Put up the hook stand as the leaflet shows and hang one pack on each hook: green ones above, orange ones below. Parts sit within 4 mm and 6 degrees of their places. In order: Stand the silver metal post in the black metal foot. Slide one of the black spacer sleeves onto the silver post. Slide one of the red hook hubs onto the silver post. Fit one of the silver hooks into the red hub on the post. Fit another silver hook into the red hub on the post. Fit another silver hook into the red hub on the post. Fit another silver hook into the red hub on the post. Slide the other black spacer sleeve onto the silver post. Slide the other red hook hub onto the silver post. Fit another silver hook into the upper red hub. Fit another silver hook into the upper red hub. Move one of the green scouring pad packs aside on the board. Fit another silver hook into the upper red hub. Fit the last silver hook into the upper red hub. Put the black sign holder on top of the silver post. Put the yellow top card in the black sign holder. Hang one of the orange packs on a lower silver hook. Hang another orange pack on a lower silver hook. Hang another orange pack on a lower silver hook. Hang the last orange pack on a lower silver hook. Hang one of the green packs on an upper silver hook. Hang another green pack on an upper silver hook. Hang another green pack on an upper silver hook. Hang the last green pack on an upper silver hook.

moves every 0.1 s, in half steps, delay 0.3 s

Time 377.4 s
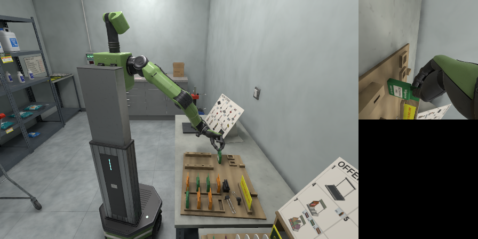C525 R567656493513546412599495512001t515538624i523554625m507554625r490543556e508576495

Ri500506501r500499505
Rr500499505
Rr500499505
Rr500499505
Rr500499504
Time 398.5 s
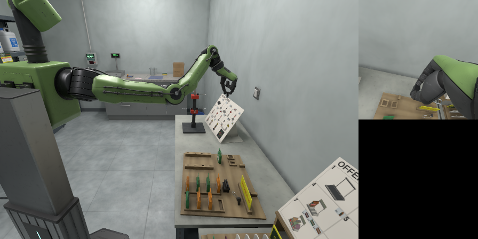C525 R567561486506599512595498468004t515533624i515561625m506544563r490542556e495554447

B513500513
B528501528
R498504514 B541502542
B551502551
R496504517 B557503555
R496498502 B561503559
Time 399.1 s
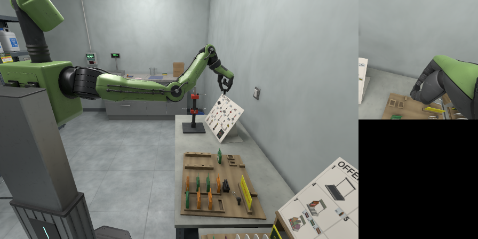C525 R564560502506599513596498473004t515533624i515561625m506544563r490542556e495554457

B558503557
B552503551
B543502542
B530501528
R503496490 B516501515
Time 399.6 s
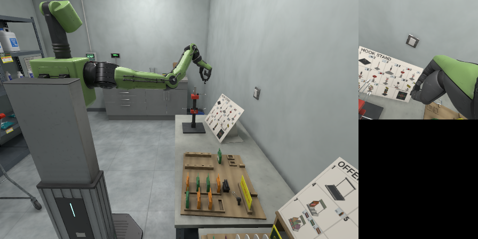C525 R545561574503599513600498494004t515533624i515561625m506544563r490542556e487554511

R507494482
hold
hold
hold
hold
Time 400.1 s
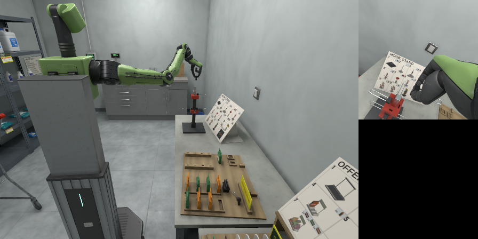C525 R535561597502599513600498501004t515533624i515561625m506544563r490542556e480554536

hold
hold
hold
hold
B500500500
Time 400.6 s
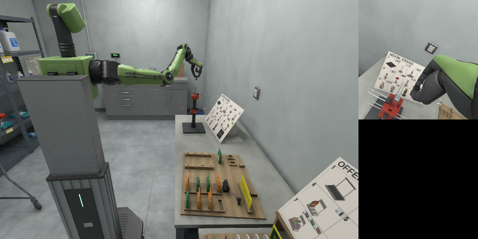C525 R535561597502599513600498501004t515533624i515561625m506544563r490542556e480554536

R499506502
R499520502e500518500
R498536499e500536500
R500544497e500546500
R501542498e501544498
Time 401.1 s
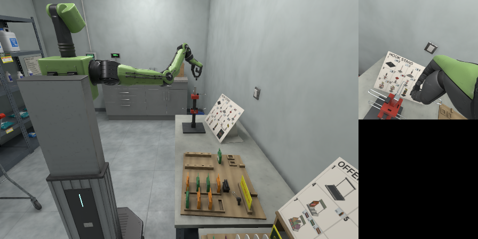C525 R535562597502599513600498501004t515533624i515561625m506544563r490542556e480554535

R500534500e500536500
R498518499e500520500
hold
hold
hold
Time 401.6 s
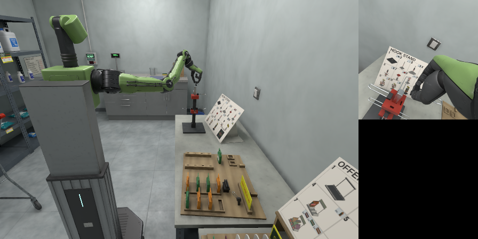C525 R535573597502599513600498501004t515533624i515561625m506544563r490542556e480565536

hold
R498520506497500500500
R496540507496502499500
R495560509494504498500t501514496i502485495m500501500r500501500
R495570506493504499500
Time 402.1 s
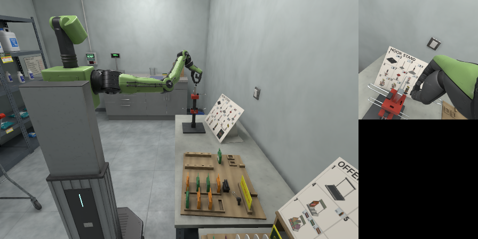C525 R535573597502599513600498501004t515533624i515561625m506544563r490542556e480566536

R496560505
R496540502496502499500
R497518500
hold
hold
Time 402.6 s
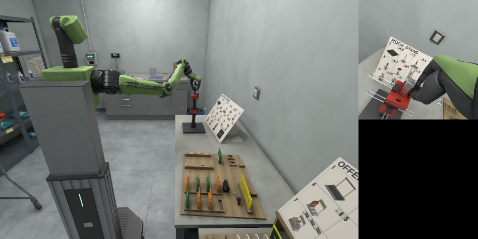C525 R534589598503600507600497499005t515533624i515561625m506545563r490543556e478573535

R500504500499502502500
R501510498499502504500
R500508500
R500502500499500502500
R498500499
hold
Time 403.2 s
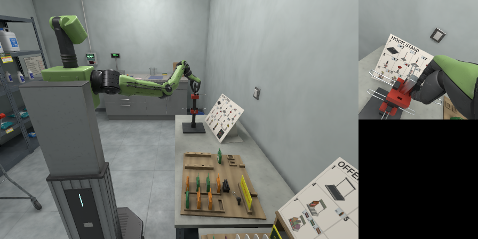C525 R534591598502600507600498498005t515533624i515561625m506545563r490543556e478573535

hold
hold
R501502498
R503506500
R503508500
R500508500
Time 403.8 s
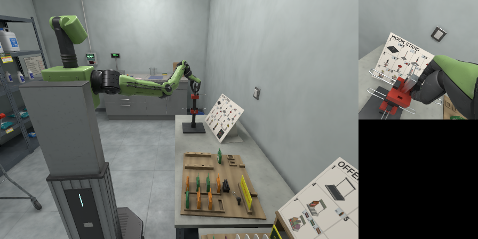C525 R534591598501600506600499498005t515533624i515561625m506545563r490543556e478573535

R500506500500500500500
R500506500
R500504500500500500500
hold
hold
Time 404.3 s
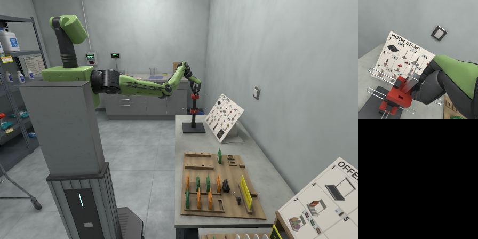C525 R535593598501600506600499498005t515533624i515561625m506545563r490543556e478574535

hold
R498506499e500508500
R498516499e500516500
R500518500e500518500
R500510500
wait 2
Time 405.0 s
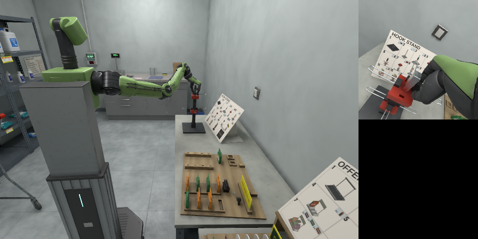C525 R534596598501600506600499498005t515533624i515561625m506545563r490543556e478576535

Rt501507498i501492498
Rt499500500i500499500
Rt500498500i500501500
Rt500497500i500502500
Rt501497500i500504500
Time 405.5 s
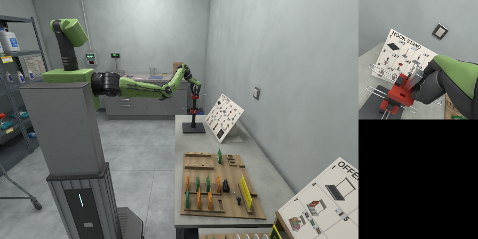C525 R535597598501600506600499498005t515533624i515561625m506545563r490543556e478577535

Rt500492500i499508500m500500502r500499502
Rt500493500i500507500m500500504r500498506
Rm500499504r500497507
Rm500499507r500498506
Rm500500506r500499504
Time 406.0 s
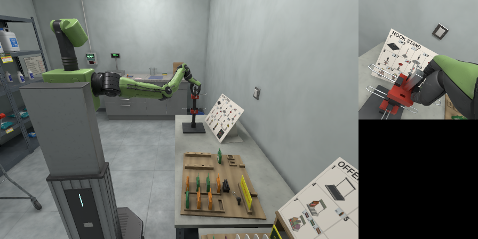C525 R535597598501600506600499498012t515528625i515566626m506545563r490543556e478577535

Rm500500506r500500503
Rm500500503
R498494499
R498484499m500500501
R498472499503498500500
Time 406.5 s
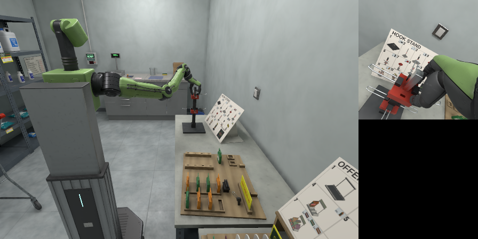C525 R535597598501600506600499498020t515523625i515571626m506544572r490540565e478577535

R498464499
R498458496503498500500
R500452494504498501500
R500456497504498501500
R500468497
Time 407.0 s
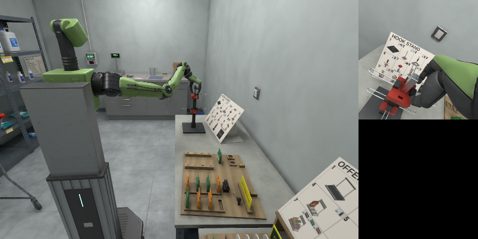C525 R534592598501600507600499498019t515523625i515571626m507544574r490540566e478575535

R500480497502498501500
hold
R500498500500500500500
hold
hold
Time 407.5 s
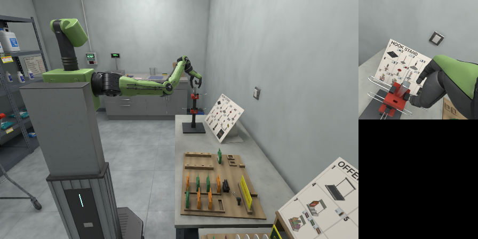C525 R534582597500600510600500500020t515523625i515571626m507544574r490540566e479571536

B502500498
B506500492
B513500482
B521499472
R502502504 B528499463
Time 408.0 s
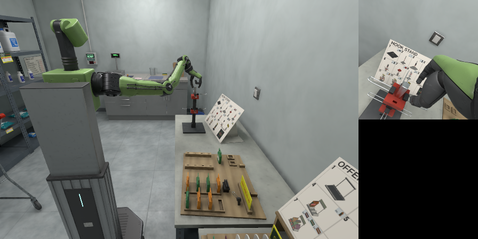C525 R535582597500599510600500500020t515523625i515571626m507544574r490540566e479571536

R503502503 B534499456
B540498448
B546497440
R501500498 B551497435
B554497431
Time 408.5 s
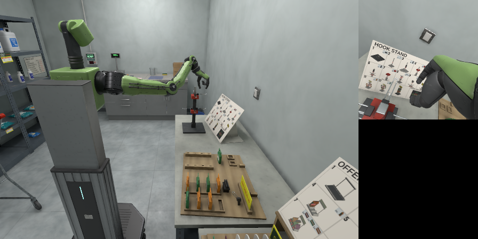C525 R550582589502600510599500487020t515523625i515571626m507544574r490540566e486571536

B558496426
B560495422
B562495420
B563495420
B563495421
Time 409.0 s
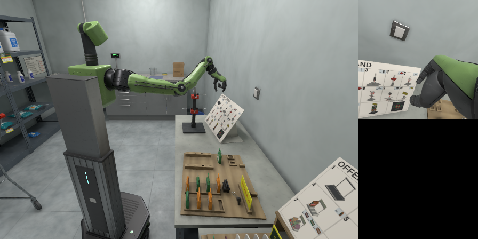C525 R578582568504600509592500462020t515523625i515571626m507544574r490540566e502571533

R501500498 B563495421
B561495423
R500500497 B558496426
B554496431
B551496435
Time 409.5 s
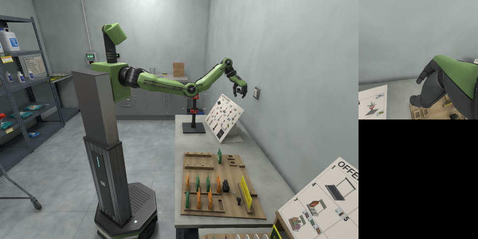C525 R603582535506600507576500436020t515523625i515571626m507544574r490540566e520571525

B547497441
R499500502 B541497449
B535498455
B529498464
B522499473
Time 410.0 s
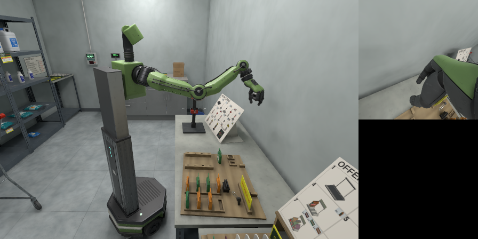C525 R615582504508600506558500419020t515523625i515571626m507544574r490540566e532571514

R497498500 B515499482
R497498503 B508499490
R497498503 B503499491
B500499483
B499499474
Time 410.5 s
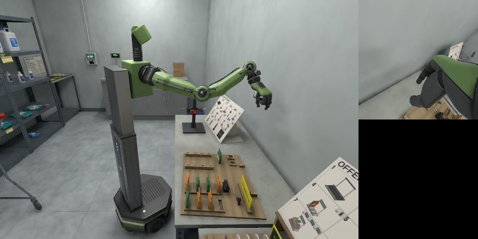C525 R618582490509600505549500413020t515523625i515571626m507544574r490540566e537571508

R498498496 B499499476
hold
hold
hold
R500500506
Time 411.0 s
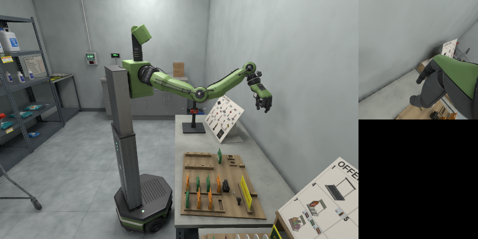C525 R613582478509599504543500410020t515523625i515571626m507544574r490540566e534571502

hold
hold
hold
hold
R506518487494500498500t500503500i499498500 B500500500
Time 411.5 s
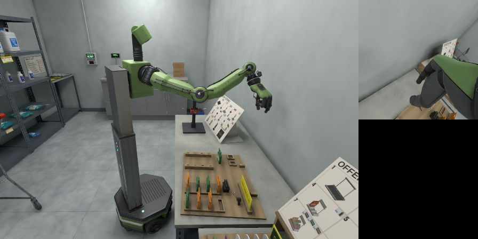C525 R613582478509599504544500410020t515523625i515571626m507544574r490540566e534571502

R511538465487498497500t500505499i500494499
R517556449483498496500t500501500i500498500
R519568440480496493500t500501500
R517574436475494492500t500499500
R511570434475492492500
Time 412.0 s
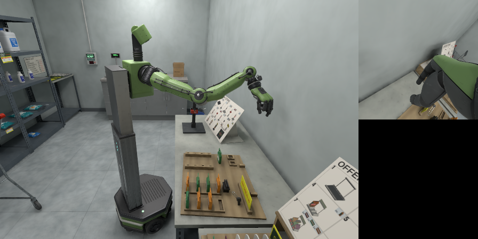C525 R615587473510599498544494411015t515526624i515567625m507544574r490540566e533573500

R507568430475490492500
R502570423474486494500
R497568422474484494500
R493564424474482494500
R488560424475478495500
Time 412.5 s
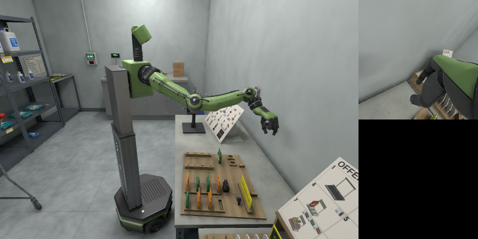C525 R618607454517596477550471418016t515525624i515568626m507544574r490540566e526580493

R482556428477476496500
R477550431478474498500
R470544436479472500500
R465540442480470502500
R461538449485470503500
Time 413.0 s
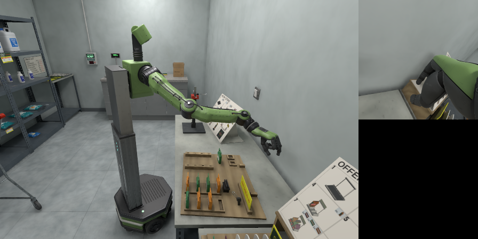C525 R615624431528587459564451441016t515525624i515568626m507544574r490540566e514585482

R459532452488468505500
R458528457489468509500
R454524464491468511500
R453522469493468512500
R449518473494468513500
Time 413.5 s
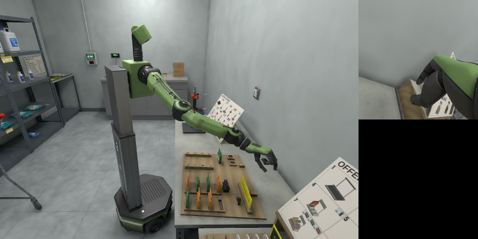C525 R606633417536582456578448466016t515525624i515568626m507544574r490540566e506583474

R448514478497468516500
R444510482499470517500
R442510485499470520500
R441504490500472521500
R441500492503472521500
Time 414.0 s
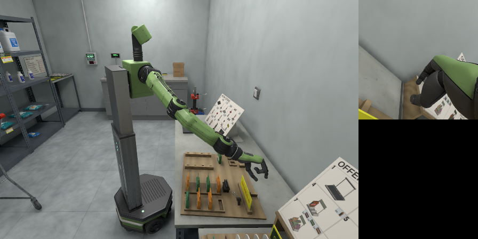C525 R594638410538585463590457494016t515525624i515568626m507544574r490540566e500579468

R439498495504474524500
R442502498504478524500
R459536499495492512500
R480570499488506498500
R495572503487510494500
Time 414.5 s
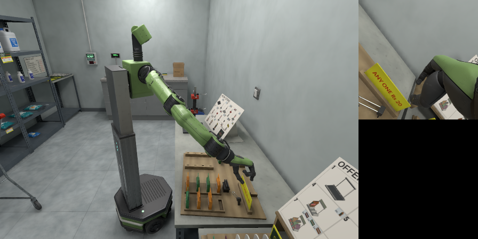C525 R577639407528592473595476518016t515525624i515568626m507544574r490540566e497574464

R500550506490508494500
R500524506494504498500
R500506503
hold
R500500500
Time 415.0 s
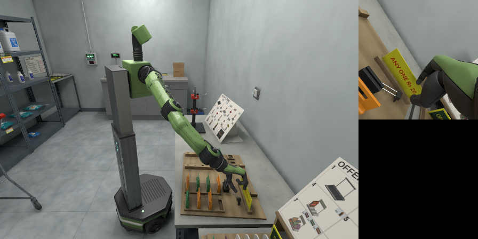C525 R573653408528589465596477517016t515525624i515568626m507544574r490540566e493581465

R500500500
R501494498
R503488497
R501490498
R500496500
hold
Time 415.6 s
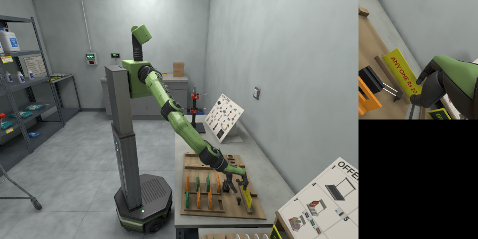C525 R574653408527589464596477517016t515525624i515568626m507544574r490540566e493581465

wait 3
R500508500e500510500
R500526500e500526500
R500542500e500542500
R500550500e499548502
R500550500e499550502
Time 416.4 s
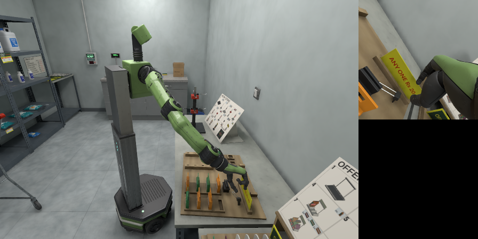C525 R574652407527589464596477517016t515525624i515568626m507544574r490540566e493581465

R500546500e500546500
R500534500e501536498
R500516500
R500502500
hold
